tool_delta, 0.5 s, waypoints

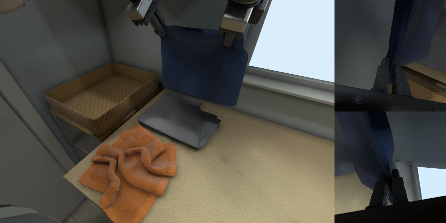R 164 113 434, 16 78 60, 40 -61 69, 8. L -14 113 539, 46 78 43, -40 61 -68, 7. Base. Head 25 40. Camera 452, 0 64 77, 100 0 0

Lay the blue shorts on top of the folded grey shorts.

R519519539489499500497 L468478533501500500497 B500500500 E499500
